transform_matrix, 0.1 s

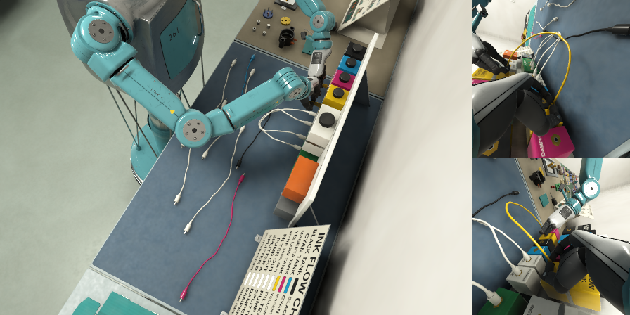R 565 41 147, 51 -1 -86, 1 100 0, 0, tips 19 37 105, 19 54 108, 7 45 63. L 564 196 55, 51 -2 -86, 4 100 0, 0, tips 20 -36 106, 19 -54 107, 7 -45 63. Base. Camera 550 -672 1088, -13 42 -90, 91 41 6
right matrix: -0.859 0.014 0.512 0.565 0.009 1.000 -0.011 0.041 -0.512 -0.005 -0.859 0.147; gripper: 0.000; thumb: 0.019 0.037 0.105; index: 0.019 0.054 0.108; middle: 0.007 0.045 0.063
left matrix: -0.861 0.040 0.508 0.564 0.035 0.999 -0.020 0.196 -0.508 0.000 -0.861 0.055; gripper: 0.000; thumb: 0.020 -0.036 0.106; index: 0.019 -0.054 0.107; middle: 0.007 -0.045 0.063
base: 0.000 0.000 0.000

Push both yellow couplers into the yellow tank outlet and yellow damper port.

right matrix: -0.858 0.022 0.513 0.572 0.016 1.000 -0.016 0.038 -0.513 -0.005 -0.858 0.147; thumb: 0.019 0.052 0.097; index: 0.022 0.040 0.098
left matrix: -0.856 0.030 0.516 0.574 0.026 1.000 -0.015 0.200 -0.516 0.001 -0.857 0.057; thumb: 0.020 -0.052 0.097; index: 0.022 -0.039 0.098
